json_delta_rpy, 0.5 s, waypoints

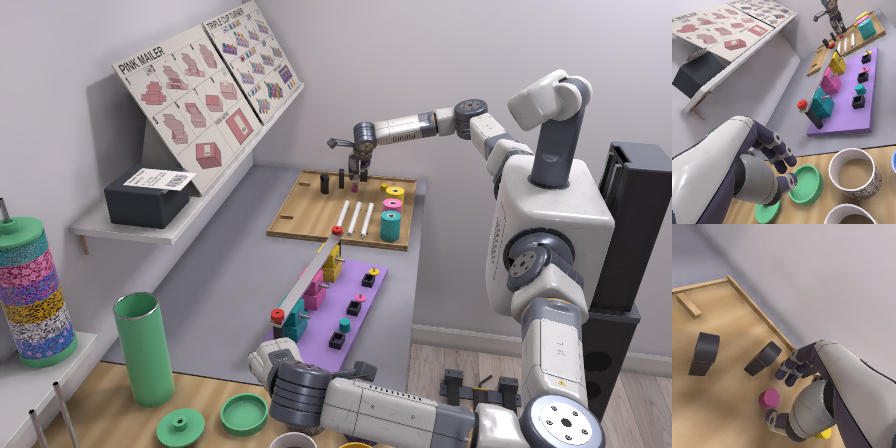R 531 -627 51, 0 0 -100, 26 -96 0, 37, tips 15 21 125, 24 73 126, 6 72 125, -10 40 66, -21 39 59. L 489 424 172, 17 -29 -94, -47 81 -34, 5, tips 15 -37 124, 24 -57 125, 6 -56 126, -10 -40 66, -22 -39 60. Base. Camera 290 1060 861, 15 -85 -50, -98 -18 1

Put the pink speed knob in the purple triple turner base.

{"right": {"position": {"x": 0.7, "y": 0.3, "z": -24.8}, "index": {"index_x": 0.0, "index_y": 0.7, "index_z": -0.5}, "middle": {"middle_x": 0.0, "middle_y": 0.4, "middle_z": -0.2}, "ring": {"ring_x": 0.0, "ring_y": 0.0, "ring_z": -0.1}, "little": {"little_x": 0.7, "little_y": 0.2, "little_z": -0.4}}, "left": {"position": {"x": 0.1, "y": -0.1, "z": 0.0}, "thumb": {"thumb_x": -0.1, "thumb_y": 0.0, "thumb_z": 0.0}, "index": {"index_x": 0.0, "index_y": -0.1, "index_z": 0.0}, "middle": {"middle_x": -0.5, "middle_y": -0.2, "middle_z": -0.2}, "ring": {"ring_x": -0.1, "ring_y": -0.3, "ring_z": 0.1}, "little": {"little_x": 0.1, "little_y": -0.1, "little_z": 0.0}}, "base": {"forward": 0.0, "left": -0.1, "turn_left": 0.0}}
